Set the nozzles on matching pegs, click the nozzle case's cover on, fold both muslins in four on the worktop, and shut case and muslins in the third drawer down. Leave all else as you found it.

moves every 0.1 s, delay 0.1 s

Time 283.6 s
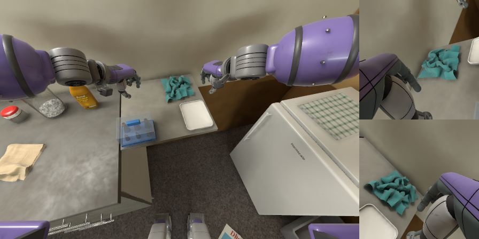C554 R527586354500598520455482588025t515519624i515574625m506544574r490540566e599515289 L454586348500598520449517416024t515481624i515426625m507457575r490460566e386517273 E500554

R497506505502494498500t501501500 L509504504502495500500
R496509508504491498500t501506499i500495499m500500499r500500499 L514506506503492499500t500495500i500504500m500500499
R495510510505489497500t500501500i500499500m499500500r500500501 L517507508505490499500t500499500i500501500m499500500
R494511510505488497500t500504500i500496500m500500499r499500500 L519508509505489499500t500495500i500504500m500500499
R494511511505487497500t500499501i500501501m500500501r500500501 L520508509505489499500t500499500i500501500m499500500
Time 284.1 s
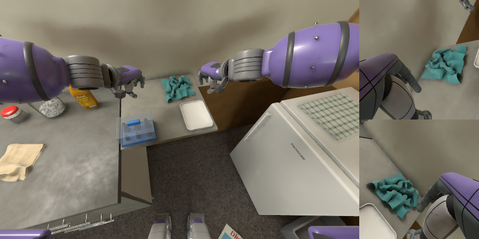C554 R526590357501597525444480580020t515523624i515571625m506544574r490540566e598517290 L459589350498597525458522412021t515478624i515428625m506457574r490460566e390522278 E500554

R495512511505487497500t500504500i500496500m501500500r500500499 L519508509505489500500t500501500i499500500
R495512510506488496500t500499500i500499500m500500501r501500500 L518508508505490500500t500502500i500499500m500500501
R495512510506488496500i499500500 L519508508505490499500e523511521
R495511511505488497500t500499500i500501500 L519508508505490499500t500499500i500501500
R495512511505487497500 L518509508505489499500t500495499i500505499m500500499r500500499
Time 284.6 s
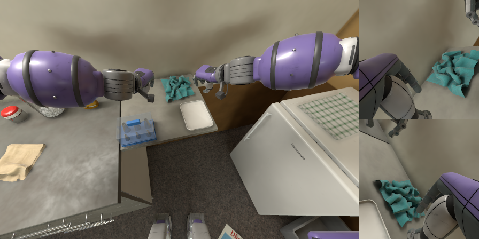C554 R523596363500594534426477563019t515523624i515570625m506543574r491540566e594520294 L469593356494594533477531408021t515478624i515428625m506457574r490460566e400529289 E500554

R495511510505488497500i500499500r499500500 L515509508506490499500t500499500i500501500m500499500r500500501
R494511510505488497500t500504499i500495499m500500499 L514512507506490498500t500496499i500504499m500500499r500499500
R495511510505488497500t500501500i500499500 L512514506506490497500t500501501i500499501m500500501r500500501
R495511510505488497500t500505499i500496499 L510515506506490497500t500497500i500504500m500500499r500500499
R495511511506488497500t500500501i500501501m500500501 L508515506506491497500t500501501i500499501m500500501r500501500
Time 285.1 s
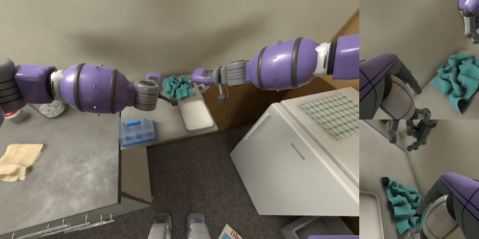C554 R520602369497590542412477541016t515525624i515568625m506543574r490540566e589523298 L477598360490591541496541409016t515475624i515431625m506457574r490460566e412538297 E500554

R495512511506488496500t500503500i500496500m499500500 L508516506506491496500e520517506
R495511510505488496500t500499501i500501501m500500501 L508515506505491496500i500499500m500500501
R495511510505488497500 L509515505505491497500r500499500
R495512511505488497500t500499500i500501500 L509516506506490496500t500499500
R495512511505488497500 L509516506506490496500
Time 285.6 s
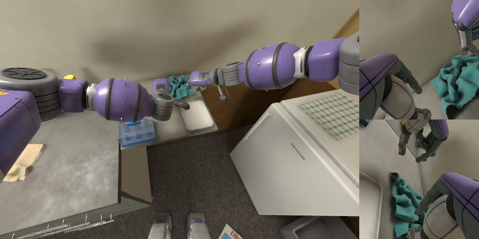C554 R517608375492586550404480518015t515526625i516568626m506543574r490540566e582528301 L482606363488587548515549414017t515476625i516431625m506457575r490460566e423548300 E500554

R495511510505488497500t500501500 L508515506506491497500i499501500
R496509508504491497500i499499500 L506511504505493498500
R497505506503493498500 L505508502503495498500
R499503503 L503504501
R500501501
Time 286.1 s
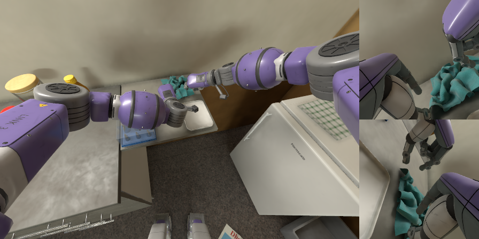C554 R514613380486583554401485498014t515526625i515568626m506543575r490540566e574534304 L485613366486583554530556423016t515475625i515432625m506457575r490459566e433557300 E500554

L500500500501500500500
hold
hold
R501502501499501503500t500499500 L500501501
R502504503497503506500i500501500 L500503502
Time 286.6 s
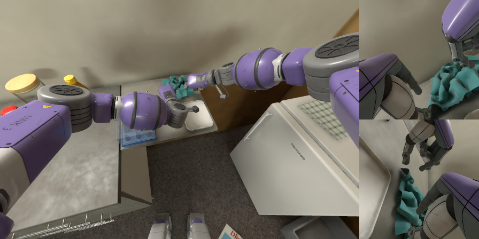C554 R514613381486583555401485497014t515527625i515567626m506543575r490540566e574534304 L486613366486582555530556423016t515475625i515432625m506457575r490459566e434557300 E500554

R504506504495504509500 L500505502
R505506504495505512500t500498500i500502500 L500506502
R505507504494506513500 L499507502
R505508505494506513500t500498500 L499508502e503500500
R505507505494505513500 L500507502
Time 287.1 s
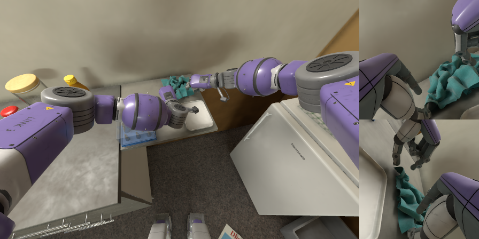C554 R516616383474584548406466508017t515524625i515569626m506543575r490540566e573545303 L485616367486582555530556423016t515475625i515432625m506457575r490459566e435559300 E500554

R504508504494505513500i500501500 L500506502
R503506504495504510500 L500506501
R502504503497503507500 L500504501
R498502502499502503500 L499502503
R495502501 L498502506
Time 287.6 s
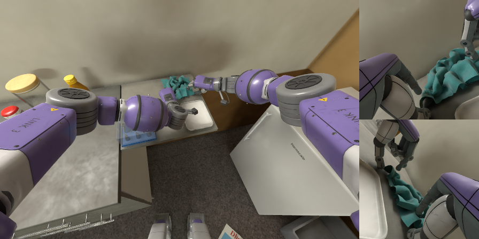C554 R517619384462581543415450518018t515524624i515570626m506543575r490540566e569553302 L485619369486582555530557423015t515474624i515432625m506457575r490459566e437560300 E500554

R492501501 L498502507
R492501501 L498502507
R495501500t501499500 Lt500502500
L499502502
Rt502498500 Lt499503500
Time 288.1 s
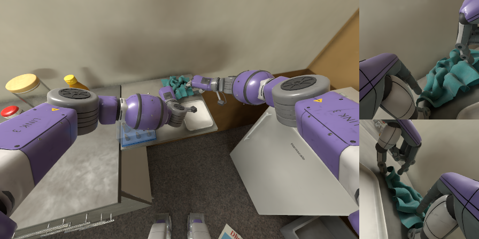C554 R514619385462582544415451518018t514524624i515570626m506543575r490540566e567553302 L485619371486582555530556423014t515473624i515432625m506457575r490459566e437560300 E500554

Lt499504501
Rt501501501i500497500 Lt499500501i500503500
Rt501503500i500494499m500500499 Lt500498500i501505499m500500499
R499501500t501509498i501489497m500500497r500501498 Lt501490498i502512497m500500497r500500498
Rt502516496i502484495r500500497 Lt502483495i503518494r500500497
Rt501510498i501491498m500500497 Lm500500497r500500497
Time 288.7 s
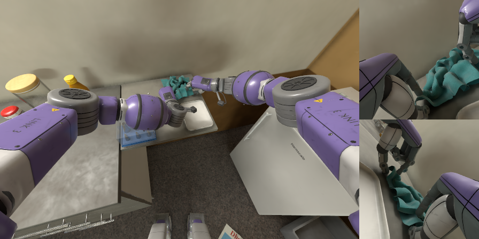C554 R514620384462582544415451519003t515533623i516559623m506543572r490541564e567553302 L485620371486582555530556423000t516464622i517443623m506457572r490459564e437560300 E500554

Rt500495502i499505503m500500502r500500502 Lt499505502i498493503m500500502r500500502
Rt500493502i499508503 L500500500t499505502i498493503
Rt500504499i500497499m500500501r501500500 Lt500497499i500502500m500499500r500500501
Rt499499501i499502501m500500501r500500501 Lt499504501i499498501m500500501r500500501
Rt499500501i499500501 Lt500501501i500499501
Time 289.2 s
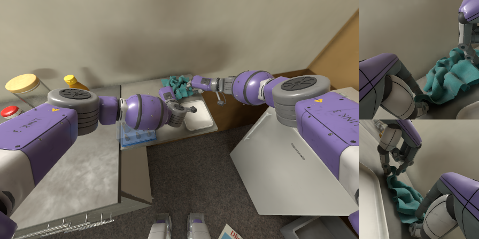C554 R514620385462582544415451518000t516536623i516558624m506543573r490540565e567553302 L485620371486582555530556423000t516463622i516443624m507456573r490459565e437560300 E500554

Rt500499501i500502501r500500501 L500500501t500501501i500498501
R499500499t501509498i501492497m500500498r500500498 Lt501490497i502509497m500500498r500500498
Rt500502499i500497499m499500500r501500500 Lt500499500i500502500m499500500r500501500
Rt500507498i501492498m500500498r500500499 L500501500t500494498i501507498m500500499r500500498
Rt501511496i502488496m500500497r500500497 Lt501489496i502511495m500500497r500500497
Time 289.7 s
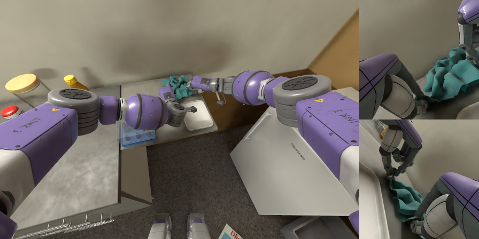C554 R513620384462582544415451519000t515538623i516556624m506543573r490540565e568553302 L485620372486582555530557423000t516461623i517444624m506457573r490460565e437560300 E500554

Rt502515495i503485494 Lt501485494i502515493
Rm500500497r500500497 Lt501486495i502514494m500500497r500500497
Ri502487494m500500497r500500497 Lm500500497r500500497
Rt501513495i502486494m500500497 Lm500500497
Ri502486494m500500497r500500497 Lm500500497r500499497
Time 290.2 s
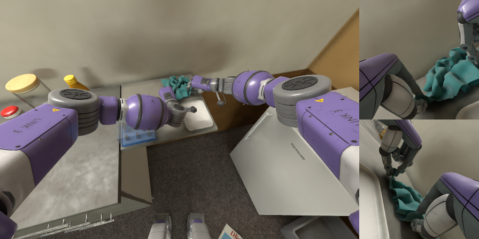C554 R514620384462582544415451518000t516540622i517554624m506543568r490540561e568553302 L485620372486582555530557423000t516460622i516445624m506456569r490460560e437560300 E500554

Rt501514495m500500497r500501497 Lt502486495i503515494m500500497r500499497
Rm500500497 Lm500500497
Ri501486494r500501498 Lm500500497r500499498
Rm500501498r500501499 Lt501485494i502516493m500499498
Ri502485494r500501499 Lm500499498r500499499
Rr500501499 Lm500499499r500499499
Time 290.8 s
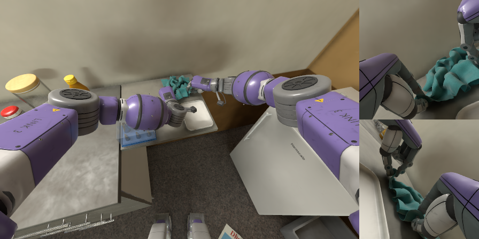C554 R513620384462582544415451518000t515541623i516554624m506544563r490542556e568553302 L485620372486582555530556423000t517460623i518445624m507456563r490458556e437560300 E500554

Rt502514494m500501499
Rt502515494i503484493
R500497500 L500497500
R501491500 L499492500
R501484499499501500500 L498487500
R501480498498502501500 L498482499499501500500
R500478496497504501500 L497479499498502501500e488484504
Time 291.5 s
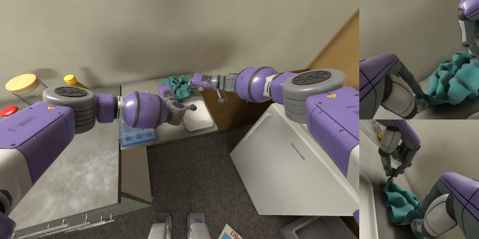C554 R514615384462582543415451520000t515540623i517553624m506545563r490543556e571549302 L484616372486582555530556423000t517460623i518445624m507455563r490457556e436559300 E500554

R500478496496506501500 L494478499497503501500e485481504
R500480496496506501500 L493480499497504501500
R501480496495507501500 L492479499497505502500
R501479496495507501500 L493478498496505502500
R501480496495507501500 L493479498496505502500
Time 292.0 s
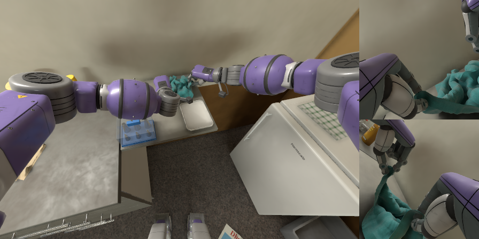C554 R514604382466585541419451533000t515540623i517553624m506545563r490543556e581539301 L481605371487585551523553418000t517460623i518445624m507455563r490457556e428550301 E500554

R500481495495507501500 L493479499496505502500e484481499
R500480496495507501500 L492479499496505501500e485480499
R500479496495507501500 L492479498496504501500
R501480496495507501500 L492480498497504502500
R500480496495507501500 L493480499497505502500
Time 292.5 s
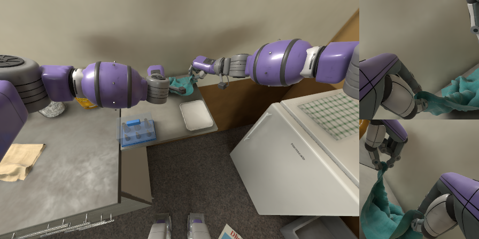C554 R514592379470588537426454549000t515540623i517553624m506545563r490543556e587527298 L476592369489588546513547413000t517460623i518445624m507455563r490457556e417539300 E500554

R500480496495507501500 L493479499496505501500
R500480496495507500500 L492479498496505501500
R501480496495507500500 L493480498496505502500e488481495
R500480496495508501500 L493479499497505502500e489480495
R501480497495508501500 L493479499497504502500
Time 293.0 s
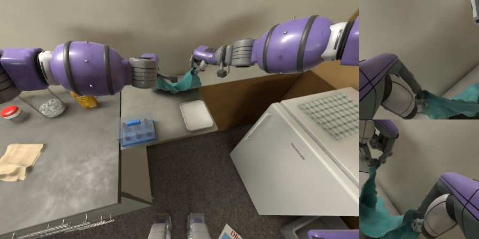C554 R515581377473591533435458563000t515540623i517553624m506545563r490543556e589516297 L472581368490591541504541409000t517460623i518445624m507455563r490457556e410529297 E500554

R501484497495506501500 L494483498497504501500
R500486498496504501500 L495485499497503501500
R499492498498503500500 L497492500498502501500
hold
L500500500
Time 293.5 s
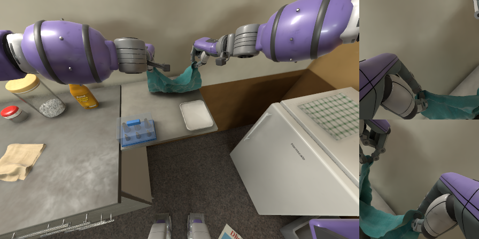C554 R515575375475592530440461570000t515540623i517553624m506545563r490543556e588509296 L470575368490592538498538407000t517460623i518445624m507455563r490457556e407525295 E500554

hold
hold
hold
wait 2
R502494498500501500500 L500494499500501499500
R504488496 L500487498501503499500
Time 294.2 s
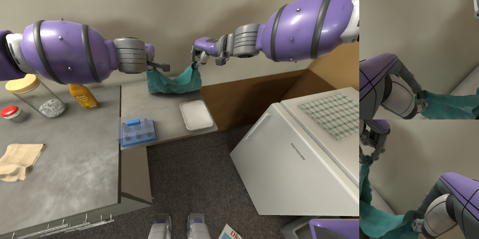C554 R515575375475592530440461570000t515540623i517553624m506545563r490543556e588509296 L470575368490592538498538407000t517460623i518445624m507455563r490457556e407525295 E500554

R505480494501502501500 L500480497501505498500
R506476493501503501500 L499476497501506498500
R507474492501504501500 L500474497501506498500e489486491
R507475492500504500500 L500475496501506497500e490486490
R508474492500504500500 L500474496501506497500
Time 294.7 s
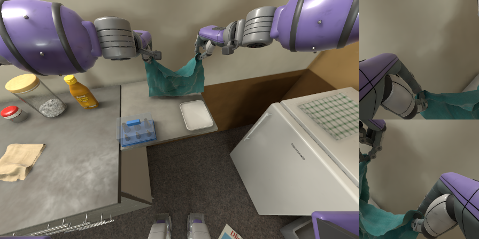C554 R518564372475591533445459573000t515540623i517553624m506545563r490543556e593503291 L471564366497592540491540409000t517460623i518445624m507455563r490457556e402521291 E500554

R508472492501503501500 L499473497501506498500
R508475492501503501500 L499476497501507498500
R507475493501504500500 L500476496501507497500
R506476491501504500500e509492487 L500475495501506497500
R506476489501503501500e513496485 L500475494501506498500
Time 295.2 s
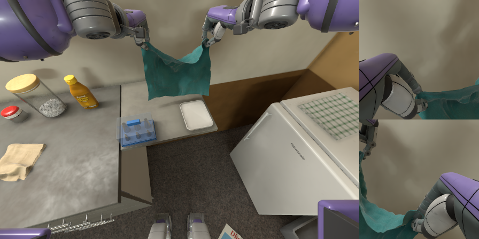C554 R522549368477590536450457576000t515540623i517553624m506545563r490543556e596494284 L471550364507591542482542411000t517460623i518445624m507455563r490457556e397516286 E500554

R507478487501503501500e514501486 L499477491502505499500
R506478485501503501500e516504485 L499478488502504499500
R506482482501503500500e515506486 L498482485501504499500
R505483480501503500500 L498483483501504499500
R504483478501503501500 L498482481502504499500
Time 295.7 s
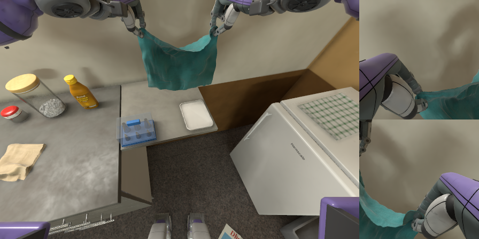C554 R526537359478589539456455577000t515540623i517553624m506545563r490543556e605495274 L470538357513589543475545414000t517460623i518445624m507455563r490457556e392512279 E500554

R505484478501503501500 L498483480501503499500
R505484478501503501500 L499483481501503500500
R505485478501503501500 L498484482501503500500e492494487
R503488483501503500500e508504490 L498488485501502500500e494494489
R502491489e507506494 L499492489501502500500
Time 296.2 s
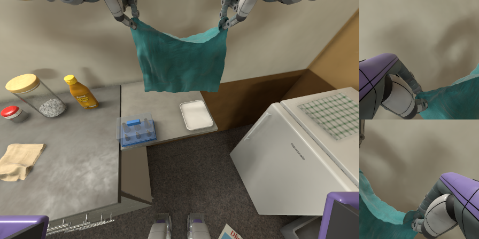C554 R528529348479588543461452579000t515540623i517553624m506545563r490543556e611496266 L469529347516588545471548417000t517460623i518445624m507455563r490457556e387509272 E500554

R501496495e504503497 L500495495
Re501501499
hold
R500500500
hold
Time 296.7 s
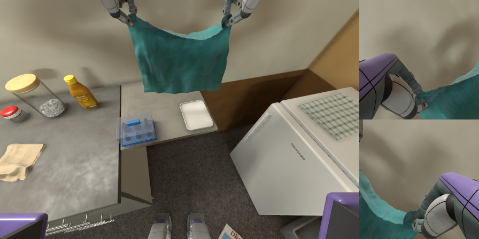C554 R529528346479588543461452579000t515540623i517553624m506545563r490543556e612497265 L470528346516588545470548418000t517460623i518445624m507455563r490457556e387509271 E500554

hold
hold
hold
hold
hold
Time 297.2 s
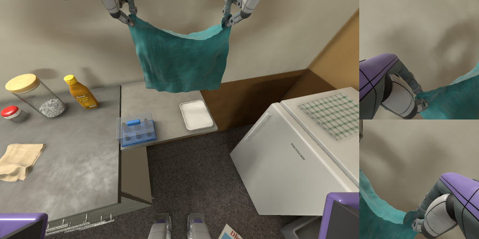C554 R529528346479588543461452579000t515540623i517553624m506545563r490543556e612497265 L470528346516588545470548418000t517460623i518445624m507455563r490457556e387509271 E500554

hold
hold
hold
hold
hold
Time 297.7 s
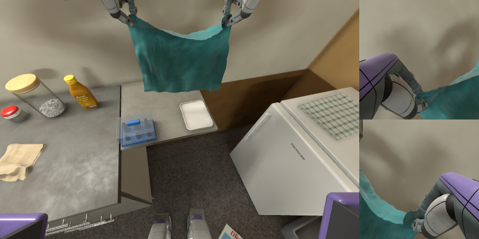C554 R529528346479588543461452579000t515540623i517553624m506545563r490543556e612497265 L470528346516588545470548418000t517460623i518445624m507455563r490457556e387509271 E500554

hold
hold
hold
B499501499
B496505496
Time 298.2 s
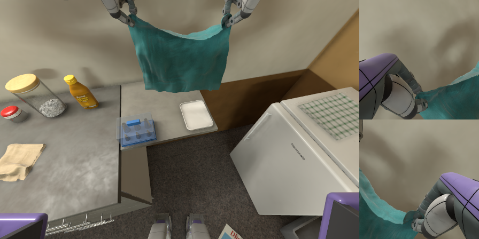C554 R529528346479588543461452579000t515540623i517553624m506545563r490543556e612497265 L470528346516588545470548418000t517460623i518445624m507455563r490457556e387509271 E500554

B491512492
B485518487
B481524483
B477529479
B475532477
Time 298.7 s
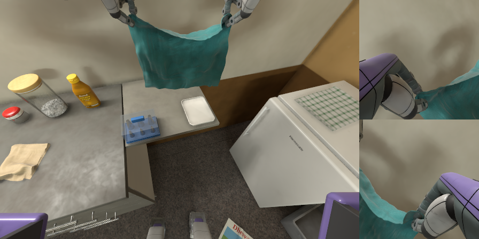C554 R529528346479588543461452579000t515540623i517553624m506545563r490543556e613497267 L470528346516588545470548418000t517460623i518445624m507455563r490457556e388509271 E500554

B473535475
B472536474
B472535474
B473534476
B476531478
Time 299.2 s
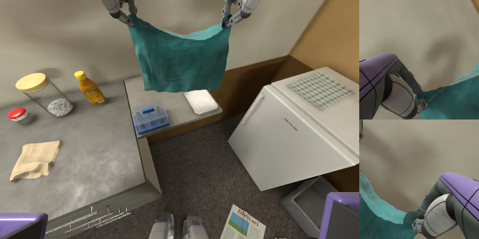C554 R529528346479588543461452579000t515540623i517553624m506545563r490543556e614497268 L470528346516588545470548418000t517460623i518445624m507455563r490457556e388509272 E500554

B479528480
B482523483
B486517487
B491510492
hold
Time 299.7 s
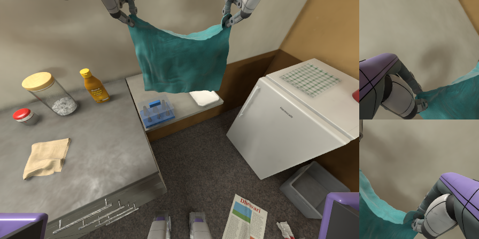C554 R529528346480588543461452579000t515540623i517553624m506545563r490543556e613497267 L470528346516588545470548418000t517460623i518445624m507455563r490457556e388509272 E500554

L502501502 B499503498
B497506496
B494512492
B491517489
B489522485
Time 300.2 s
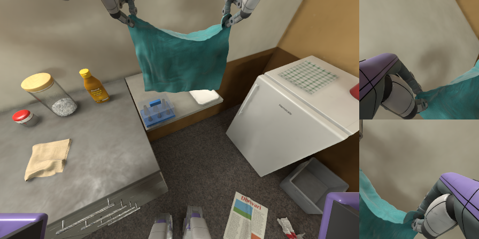C554 R529528346479588543461453579000t515540623i517553624m506545563r490543556e612497266 L469528346516588545470548418000t517460623i518445624m507455563r490457556e387509271 E500554

L499500500 B487525482
B486529480
B484532478
B483535476
B483536475
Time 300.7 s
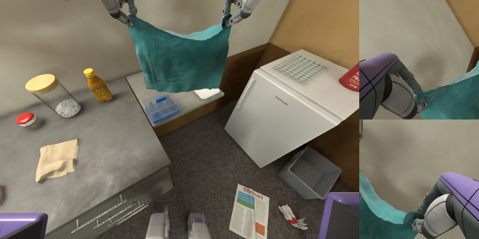C554 R529528346479588543461452579000t515540623i517553624m506545563r490543556e613497267 L469528346516588545470548418000t517460623i518445624m507455563r490457556e388509271 E500554

B482537474
B481537474
B481537474
B482537474
B483536475
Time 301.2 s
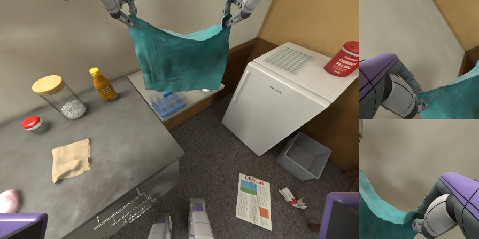C554 R529528346479588543461452579000t515540623i517553624m506545563r490543556e613497268 L469528346516588545470548418000t517460623i518445624m507455563r490457556e388509271 E500554

B484533477
B485530479
B486528480
B488524483
B490520486
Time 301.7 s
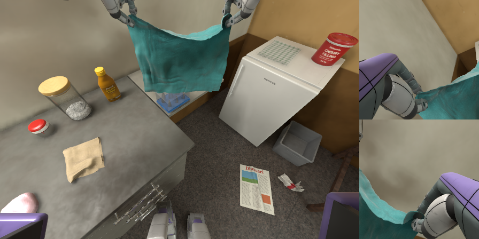C554 R529528346479588543461452579000t515540623i517553624m506545563r490543556e613497267 L470528346516588545470548418000t517460623i518445624m507455563r490457556e388509271 E500554

B492515489
B495511492
B497506496
hold
B499500500
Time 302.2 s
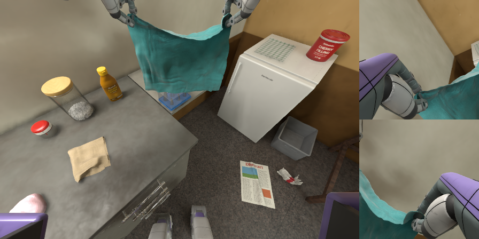C554 R529528346479588543461452579000t515540623i517553624m506545563r490543556e612497265 L470528346516588545470548418000t517460623i518445624m507455563r490457556e387509271 E500554

B499501499
B499503498
B499504497
B498504497
B497505497
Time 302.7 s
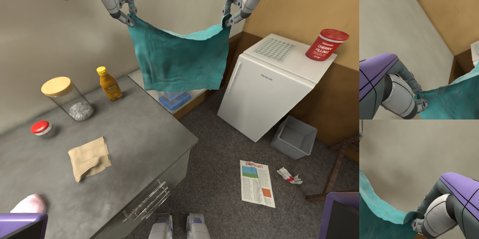C554 R529528346479588543461452579000t515540623i517553624m506545563r490543556e612497266 L470528346516588545470548418000t517460623i518445624m507455563r490457556e387509271 E500554

B497506496
B497506496
B496507495
B496507495
B496508494
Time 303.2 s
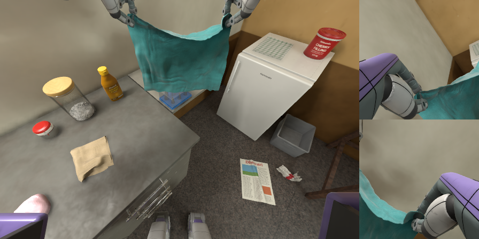C554 R529528346479588543461452579000t515540623i517553624m506545563r490543556e612497266 L469528346516588545470548418000t517460623i518445624m507455563r490457556e387509271 E500554

B496508494
B496509494
B495509494
B495509494
B495509493
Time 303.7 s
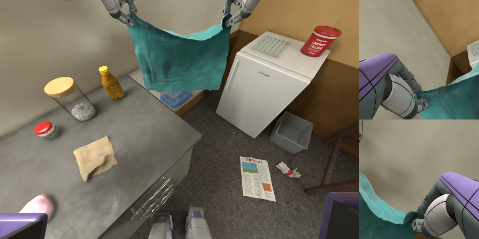C554 R529528346479588543461453579000t515540623i517553624m506545563r490543556e612497266 L469528346516588545470548418000t517460623i518445624m507455563r490457556e387509271 E500554

B495510493
B495510493
B495510493
B495510493
B495509494
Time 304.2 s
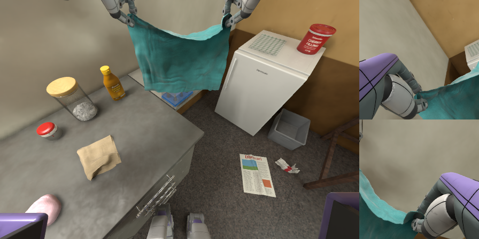C554 R529528346479588543461452579000t515540623i517553624m506545563r490543556e612497266 L470528346516588545470548418000t517460623i518445624m507455563r490457556e387509271 E500554

B496509494
B496508494
B496508494
B496508494
B496508495
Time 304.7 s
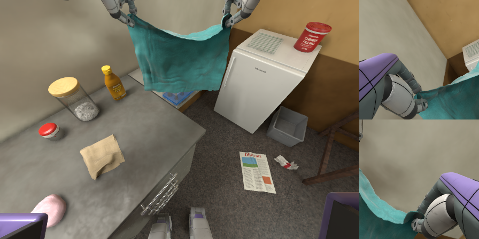C554 R529528346479588543461452579000t515540623i517553624m506545563r490543556e612497266 L469528346516588545470548418000t517460623i518445624m507455563r490457556e387509271 E500554

B496507496
B497506496
B497505496
B497505496
B498504497
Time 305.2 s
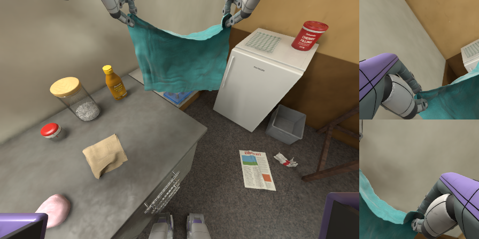C554 R529528346479588543461452579000t515540623i517553624m506545563r490543556e612497266 L470528346516588545470548418000t517460623i518445624m507455563r490457556e387509271 E500554

B499503498
B499502498
hold
B500501500
hold
